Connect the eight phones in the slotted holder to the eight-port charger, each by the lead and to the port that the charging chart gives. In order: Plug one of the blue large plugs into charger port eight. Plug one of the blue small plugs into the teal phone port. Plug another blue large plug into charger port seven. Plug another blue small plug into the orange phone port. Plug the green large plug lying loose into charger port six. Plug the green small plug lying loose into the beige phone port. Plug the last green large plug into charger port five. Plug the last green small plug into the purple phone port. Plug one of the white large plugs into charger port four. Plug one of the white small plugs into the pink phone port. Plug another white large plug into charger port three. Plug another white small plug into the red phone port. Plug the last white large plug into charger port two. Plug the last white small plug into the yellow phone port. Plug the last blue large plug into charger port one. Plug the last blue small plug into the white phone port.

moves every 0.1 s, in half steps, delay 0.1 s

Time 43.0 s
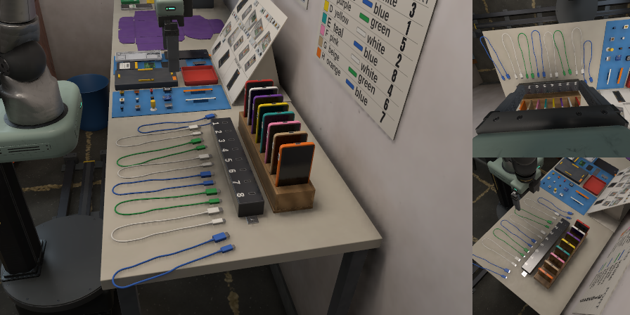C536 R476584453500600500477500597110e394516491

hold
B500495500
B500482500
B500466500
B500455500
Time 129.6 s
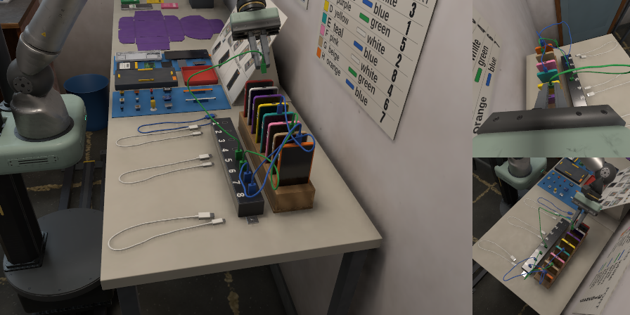C536 R527599475517568429402506482011e429551513

R512542503501494509500
R502522501
R498508499500500500500
hold
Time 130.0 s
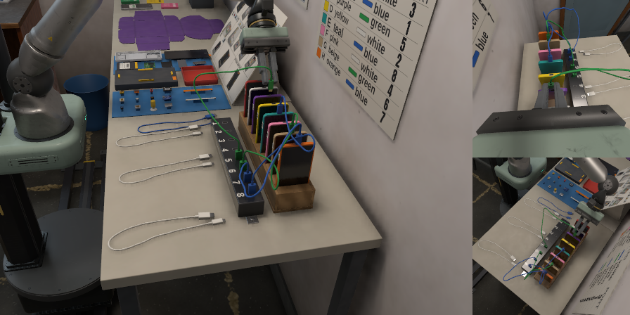C536 R530607475515570430403499478011e431553513

hold
hold
R499504502
R497510503502502501500
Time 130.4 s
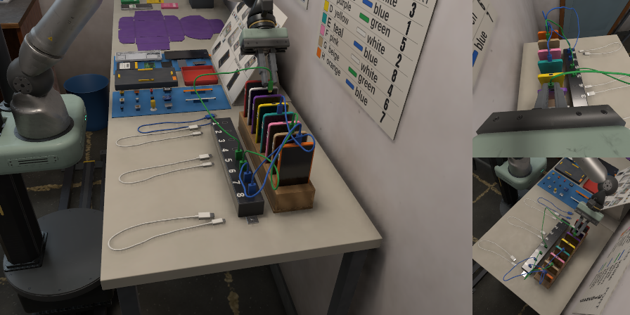C536 R530607475515570430402499478011e431553513

R497512503
R499512502
R500512500
R500514500
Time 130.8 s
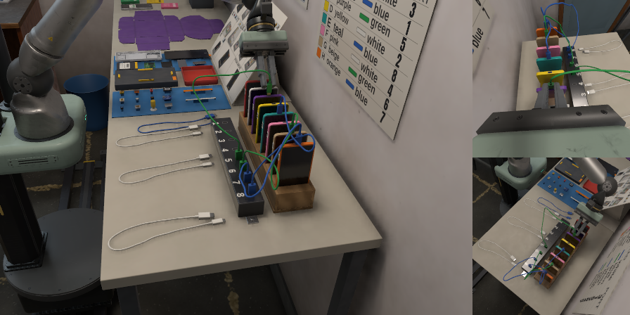C536 R529609476514571431402499479011e431553513

R500516500
R500520500
R500520500501500503500
hold
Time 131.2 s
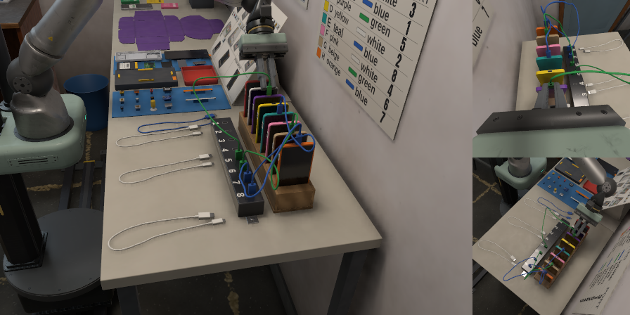C536 R529611476515570430402500479011e432553513

R500512500
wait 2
R500506500
R500500500502500501514
R500500500502500501508
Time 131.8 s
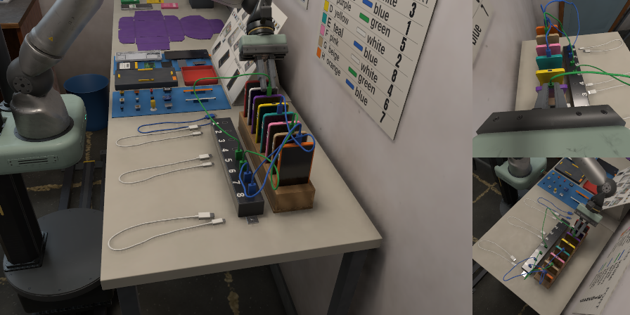C536 R529611476514570430402499479011e432554513

hold
hold
R499496502
R497486514
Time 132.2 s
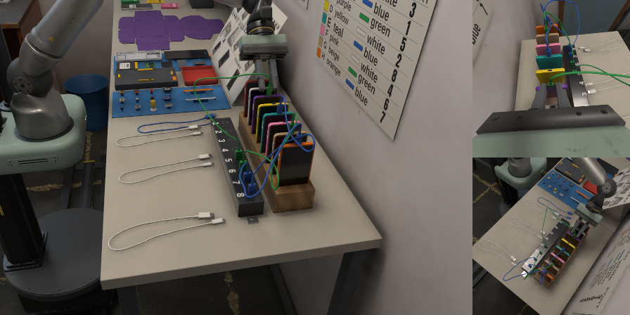C536 R529611476514570430402499479019e432554513

R494472526
R490446531
R482424525
R464416503507506494500
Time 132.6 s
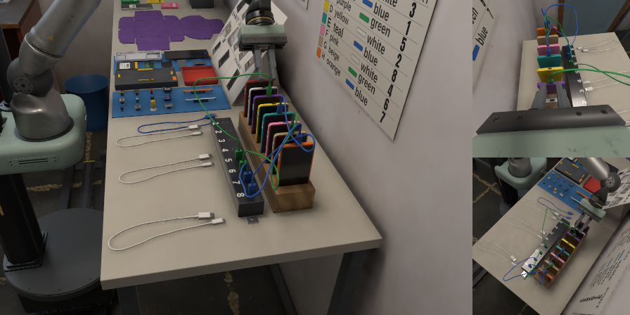C536 R528605480514570430402499479019e430552515

R447424477515514489504
R428454448524522482500
R419490432534528475500
R417502422537530472500
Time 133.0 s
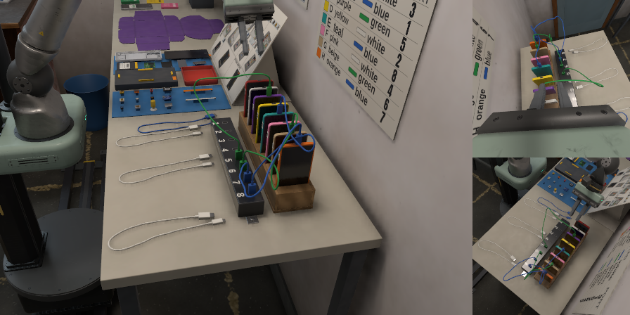C536 R517589476514576437401509489023e418544511

R415502421536530473500
R416504424536530473500
R419504423534530473500
R424508421534532473503
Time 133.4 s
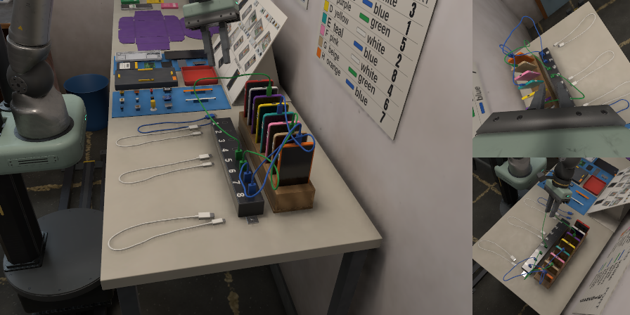C536 R498590459520588456406530517023e398535505

R434514422536532473500
R452528425538532474497
R471540426537532476500
R490554427537532478500
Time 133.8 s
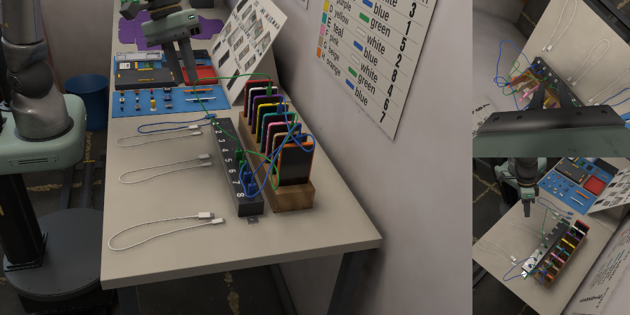C536 R484594442531592475422539548026e388533503

R506564431537532478506
R516570433539532479500
R521572435538534480500
R523574436536534480500
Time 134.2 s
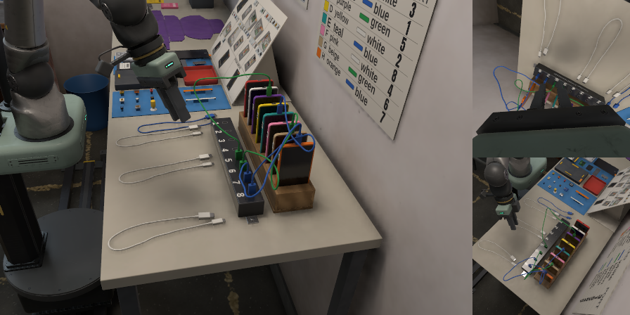C536 R484607426542591492444532576022e395536492

R522578438537532478500e530536424
R516586444539534479500e523538421
R512592453535534482500
R511590477529528486500
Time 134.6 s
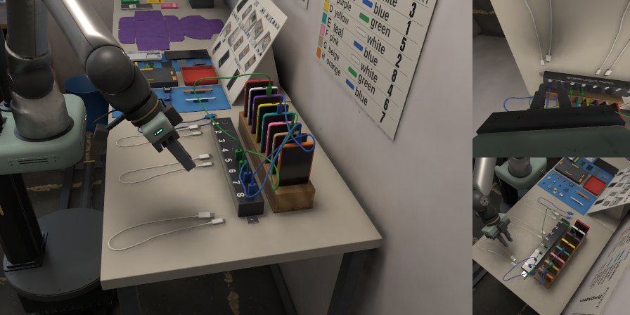C536 R488625413555583505470514594022e402544476

R510582495521522489500
R516558504511512494500
R522532504
R516514502
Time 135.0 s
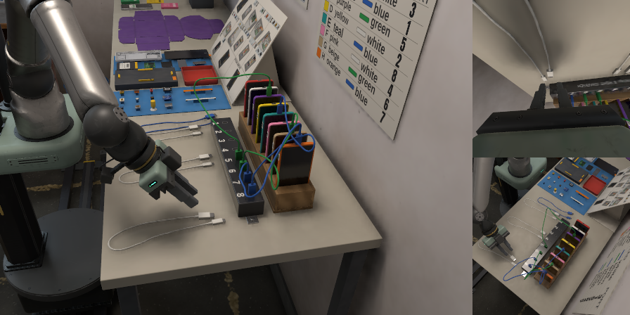C536 R491642410563577508487500599022e406551466

R506504502
hold
hold
hold
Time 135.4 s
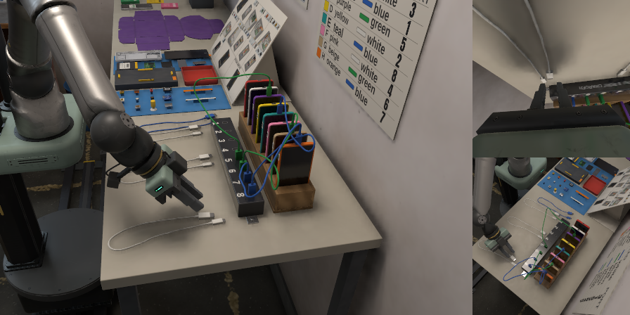C536 R493644410563577508487500599022e407552465

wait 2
R506512500
R511524500501502498500
R513530499
R510528497500502500500
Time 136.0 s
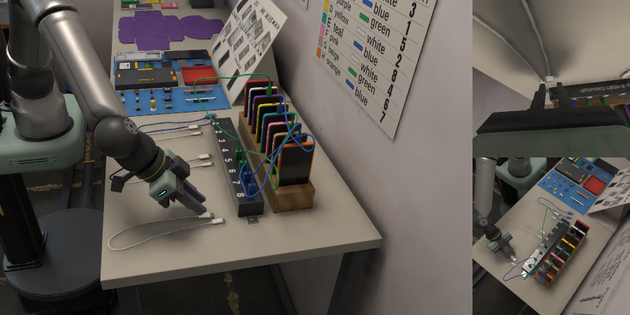C536 R495647410564577508487500599022e408553464

R507526498
R502518501
R500510500
hold
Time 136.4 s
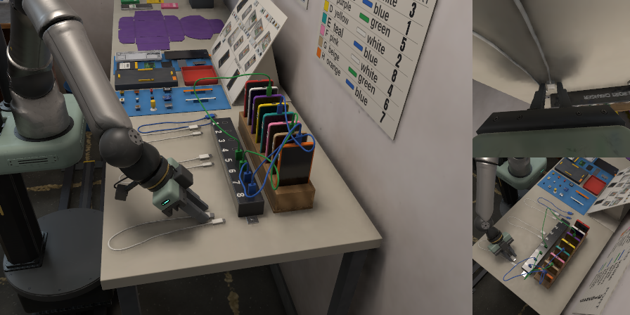C536 R496652410564577508488500599022e410556462

hold
R500500500500500500478
hold
hold
hold
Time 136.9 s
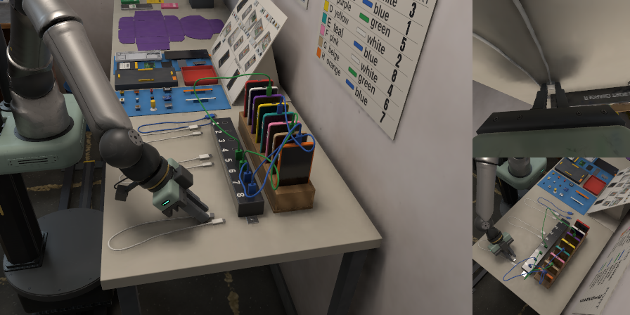C536 R496652410564577508488500599015e410556462

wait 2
R494482500497496503500
R486466503489490506500
R485458516478482513500
R489460528469474520500
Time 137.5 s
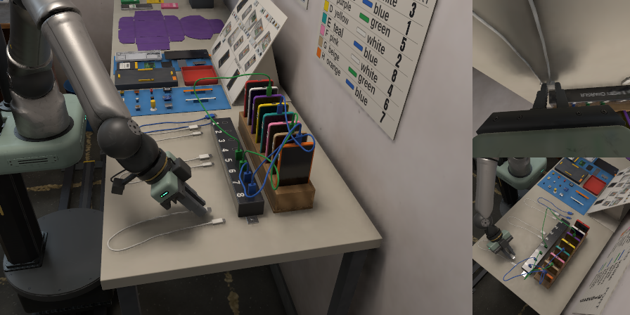C536 R494647410560579506483505598015e409554464

R491464535465468523500
R491466535463468522500
R493468534463468522500
R494470536463468524500
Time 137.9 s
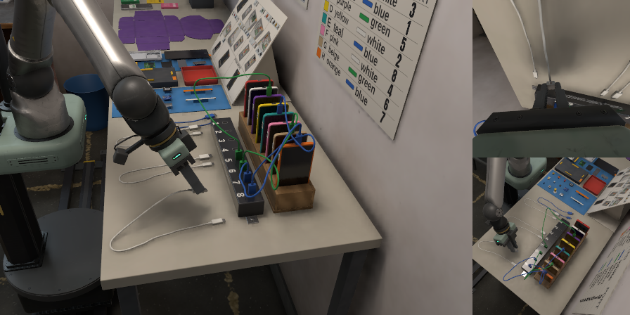C536 R492639418546589496458526587015e409547477

R494472538463468524500
R495472541463470522500
R496478542463470522500
R498482544465468523500
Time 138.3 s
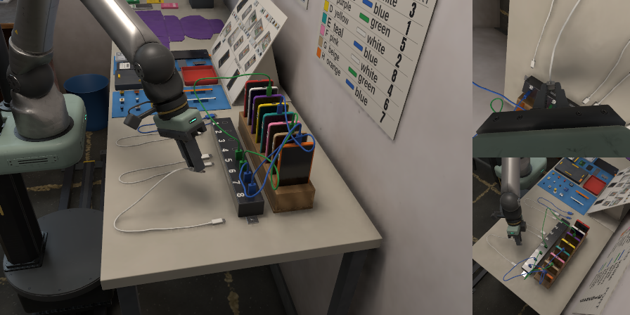C536 R490633427533592480434538564015e408542489

R498484544465468523500
R499488545463468522500
R501492548463468524500
R501496548463470524500
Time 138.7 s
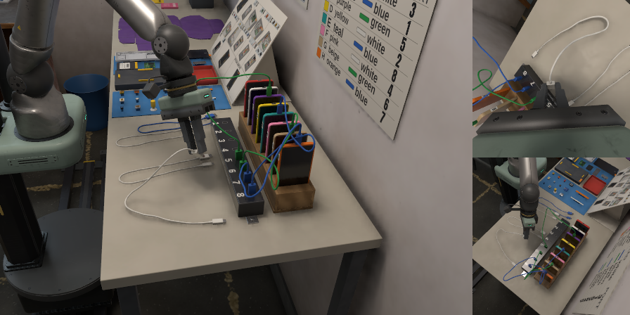C536 R490630437525589462414538534015e406539500

R502500548463470522500
R504502549463468522500
R509504549463468522500
R513508548463468522500
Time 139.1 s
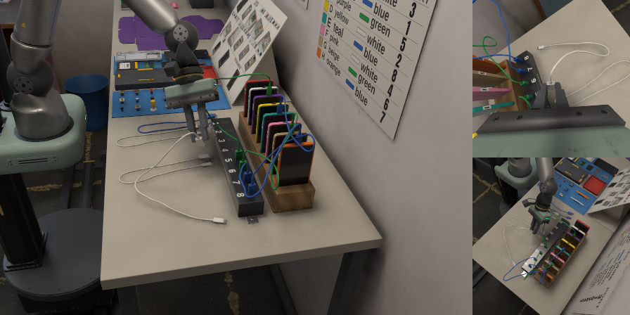C536 R491630447521580444404528503015e406538510

R529512546463470522500
R545516539467472519500
R562520529475478514500
R569520521484486509500
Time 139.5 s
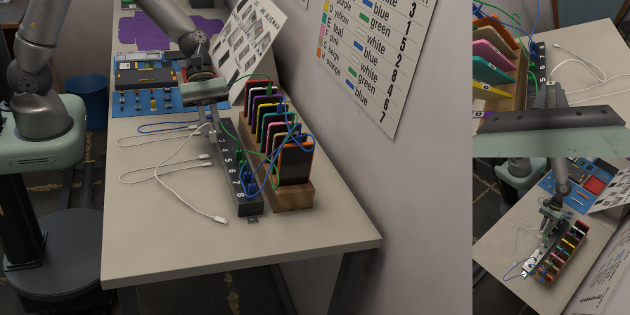C536 R499633457524567430403509476015e412541519

R559518515493494506500
R539510509
R520504504
hold
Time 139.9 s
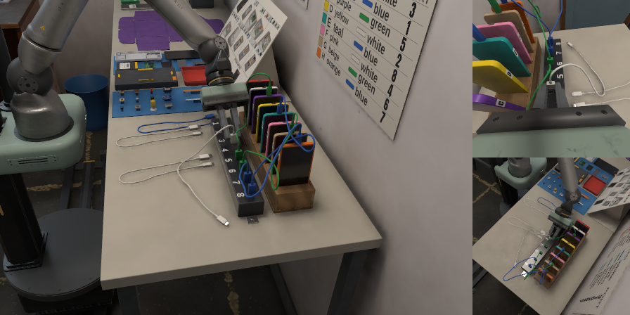C536 R510636459524564427404505472015e423547522

hold
hold
hold
hold
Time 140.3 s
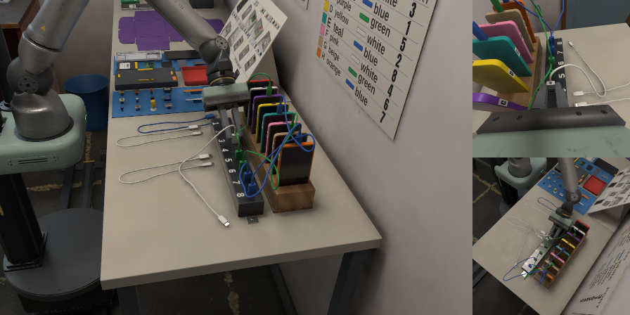C536 R510636460525564428404505472015e423548522

hold
R500506500498498499500
R499512502
R501514503498498499500
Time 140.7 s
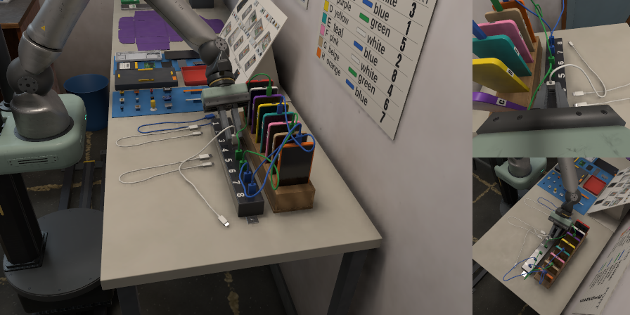C536 R510637460525564427404505471015e423548522

R499512502498500499500
R499510502
R500510500
R501514498
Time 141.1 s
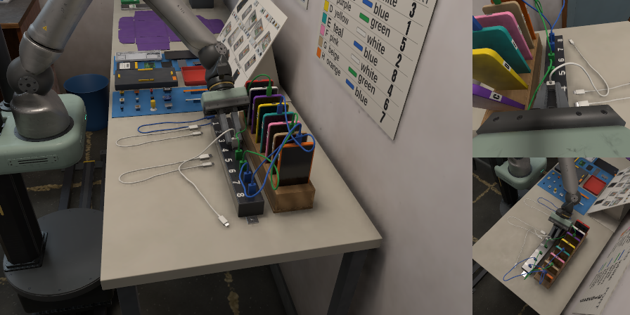C536 R510639460526563427404505471015e425549524

R499518497
R499522497
R501524498
R501520498
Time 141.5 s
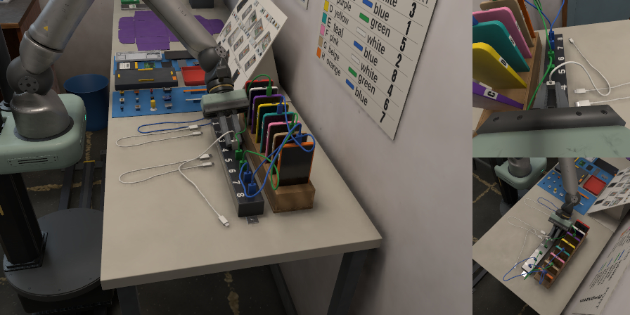C536 R510641460526562426404505471015e426550525

hold
hold
hold
hold
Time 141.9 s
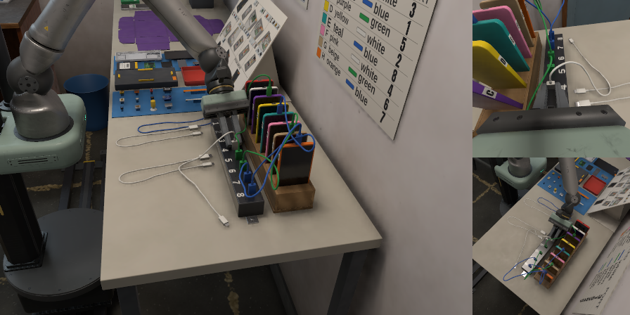C536 R510641460526562426404505471015e426550525

R500508500
R500500500
R500498500
R500498500502500501515
R500498500500500500508
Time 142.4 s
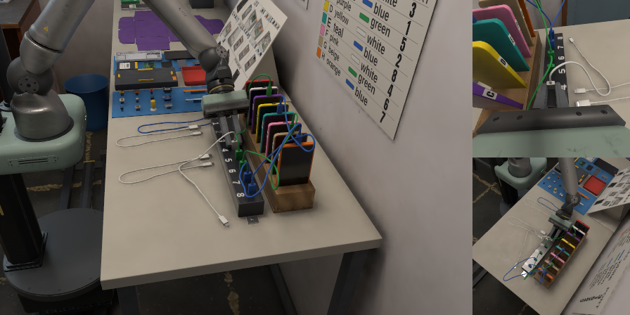C536 R510641460525563427404505471015e426550524

hold
hold
R499498502
R494488515
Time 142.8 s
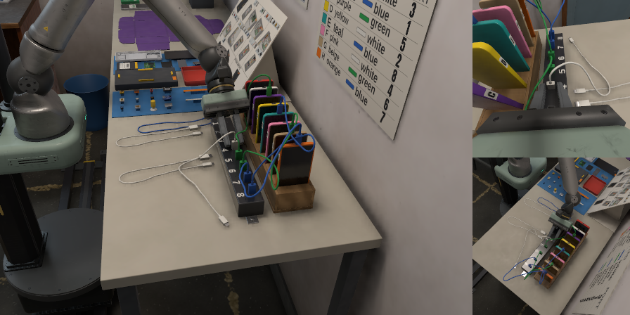C536 R510641460525563427404505471023e426550524

R488476530
R483458549
R478440562
R469426567500502496500
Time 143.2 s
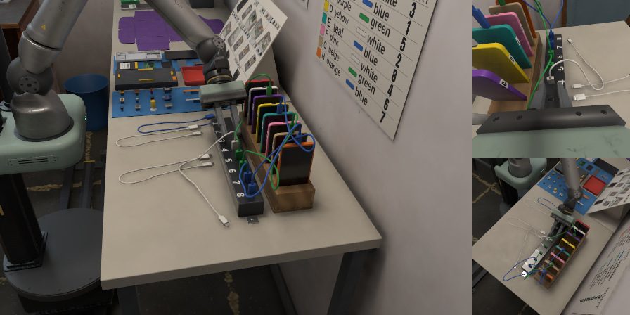C536 R508636467526563427404505471023e421546525

R459424559501506487500
R449442521502512473500
R439464476504518457500
R437478452505520450500
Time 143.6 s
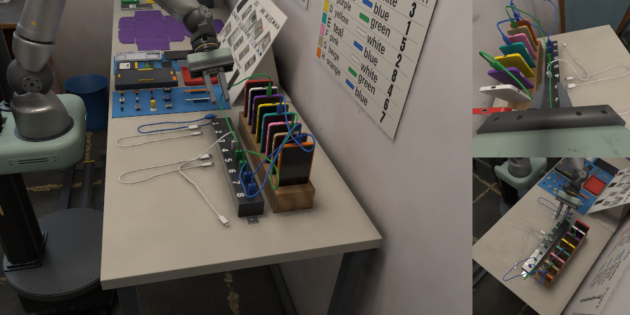C536 R499620477529560426404516475023e405538525

R439484448505520448500
R445488444505522448500
R454490441509524450500
R473494438515524452500
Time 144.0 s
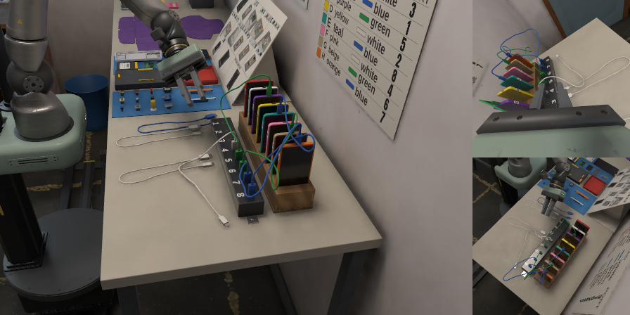C536 R486616466539549423415552490023e391533518

R489498435520526454500
R504502435524526456500
R512504436527526459500
R516504438529524460500
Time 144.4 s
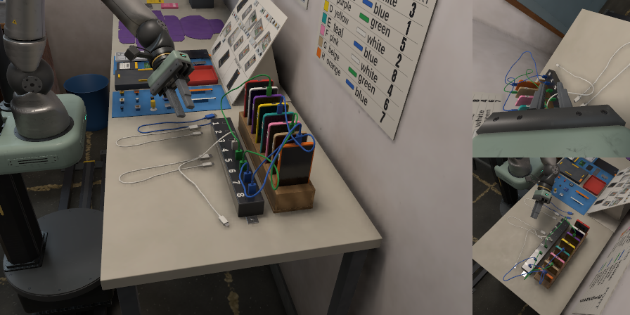C536 R482616452541546421440578514023e389533515

R516504438527524459500
R515504439528524457500
R515504439529524458500
R513504439529524460500
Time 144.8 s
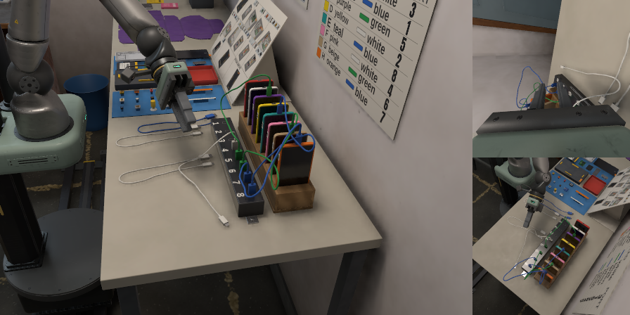C536 R486617436542550424476587544023e397535514

R515504439529524460500
R514504437529526460500e537514493
R512504436529526460500
R514506437528524457500
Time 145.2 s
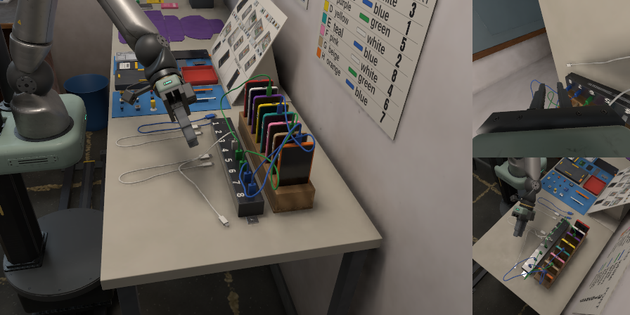C536 R489618424543553427509578562023e403537512

R514508437527524459500
R517518451530528462500
R520526467531530465500
R522536487531530469500
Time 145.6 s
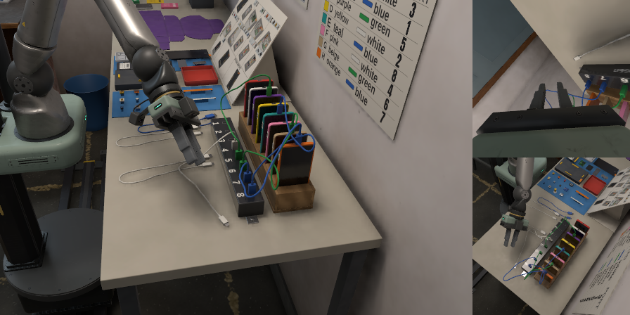C536 R492620411545555430543555571023e412541507

R523544501534532473500
R524550510536534475500
R523554513535536477500
R525558512532534478500
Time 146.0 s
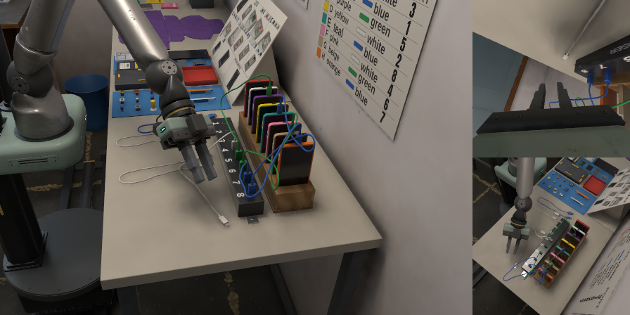C536 R498631410540564434573521565023e418545498

R526558504530528479500
R523546492520518487500
R518530481
R510516487
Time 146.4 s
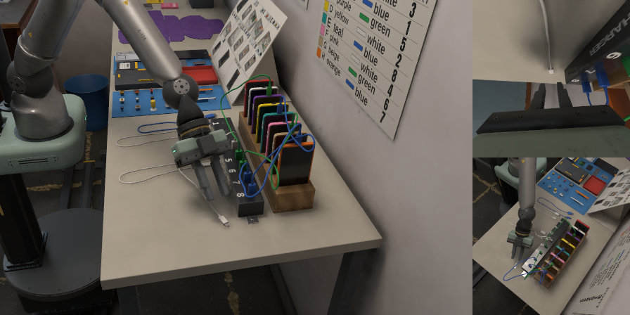C536 R503642410537571439585501553023e423549493

hold
hold
R500500500
hold
hold
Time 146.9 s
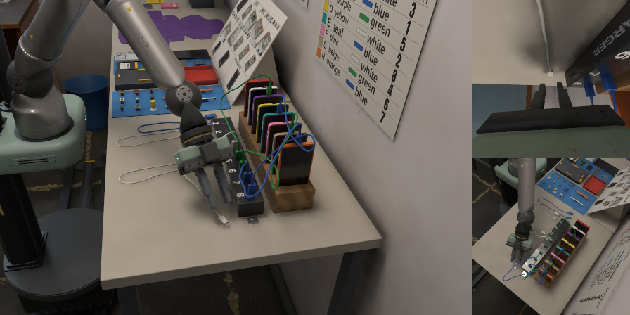C536 R504644409537571440585501553023e425551492

hold
R503512497
R505522493
R507530492
R505528493
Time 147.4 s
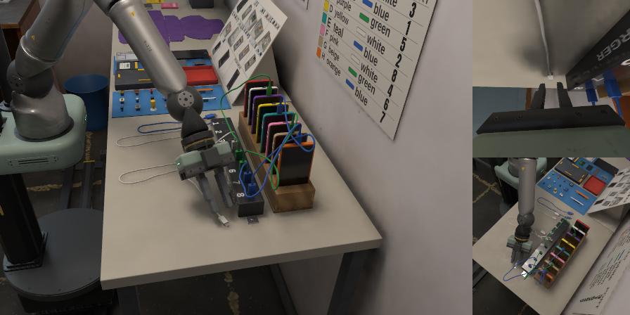C536 R505648407537571440585501553023e428554492

R503526497
R501516498
R500510500
hold
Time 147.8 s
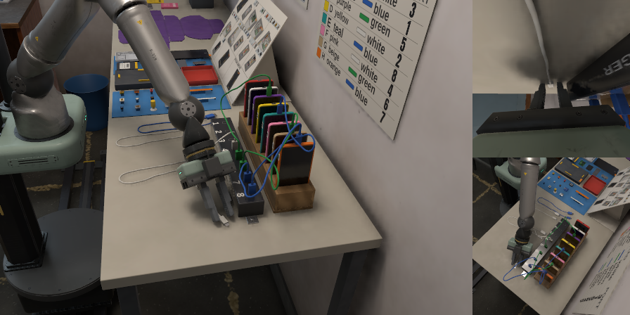C536 R505652407537571440585501553023e431556492

hold
R500500500501502498477
hold
R500500500500500500500
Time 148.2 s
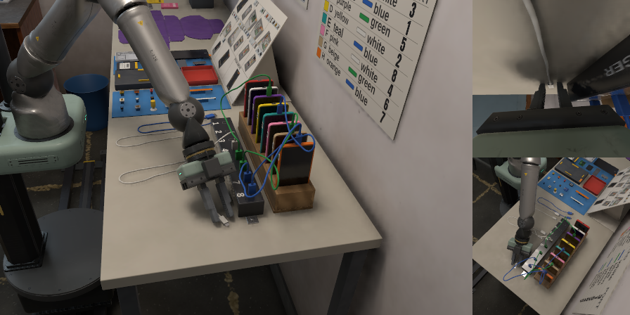C536 R505652407537571440585500552012e431556493

hold
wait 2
R498480499
R494456500499498502500
R486432503493490506500
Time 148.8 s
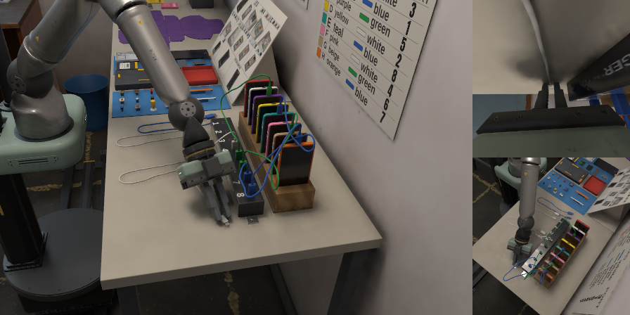C536 R505650407537571440585500552011e430555492

R482418508486482514500
R475422514477474521500e444458512
R471434514473468526500e449464521
R473440515469464529500e454468525
